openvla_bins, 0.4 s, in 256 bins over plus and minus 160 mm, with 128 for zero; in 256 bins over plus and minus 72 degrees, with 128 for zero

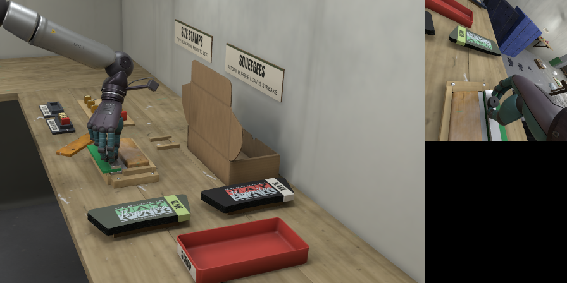R -261 33 1415, -3 93 37, -18 36 -91, 27, tips 16 25 124, 23 69 126, 6 67 125, -10 43 56, -22 42 51. Base. Camera 631, 4 -93 -37

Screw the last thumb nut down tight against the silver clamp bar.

128 128 128 131 48 96 76 128 128 128 128 128 128 128 129 128 128 127 133 128 126 133 128 128 128
